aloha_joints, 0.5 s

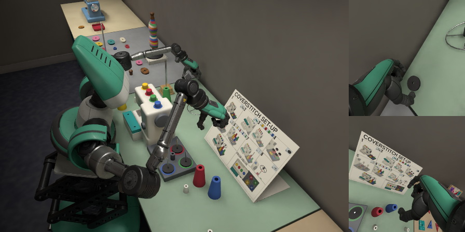R joints 130 56 -62 97 81 -104 38, 558 -261 325, 1 0 -100, 100 0 1, 43, tips 15 7 119, 15 86 119, 7 43 74, -10 40 66, -21 39 60. L joints 109 73 -83 67 100 -61 -23, 643 513 57, -1 1 -100, -97 25 1, 43, tips 15 -7 118, 15 -86 119, 6 -44 75, -10 -40 66, -21 -39 60. Torso joints 90. Base. Camera 305 -1005 1008, 11 77 -63, 99 -15 0
[1.908, 1.267, -1.442, 1.173, 1.750, -1.070, -0.396, 0.45, 0.015, -0.007, 0.118, 0.015, -0.086, 0.119, 0.006, -0.044, 0.075, -0.010, -0.040, 0.066, -0.021, -0.039, 0.060, 2.265, 0.970, -1.083, 1.691, 1.412, -1.811, 0.660, 0.44, 0.015, 0.007, 0.119, 0.015, 0.086, 0.119, 0.007, 0.043, 0.074, -0.010, 0.040, 0.066, -0.021, 0.039, 0.060, 0.090, 0.000, 0.000, 0.000]

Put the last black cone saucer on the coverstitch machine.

[1.868, 1.246, -1.523, 1.124, 1.819, -0.963, -0.459, 0.44, 0.015, -0.007, 0.118, 0.015, -0.087, 0.119, 0.006, -0.044, 0.075, -0.010, -0.041, 0.066, -0.021, -0.038, 0.060, 2.308, 0.978, -1.129, 1.687, 1.434, -1.795, 0.661, 0.45, 0.016, 0.007, 0.119, 0.015, 0.086, 0.119, 0.007, 0.044, 0.073, -0.010, 0.040, 0.066, -0.021, 0.039, 0.059, 0.088, 0.000, 0.000, 0.000]
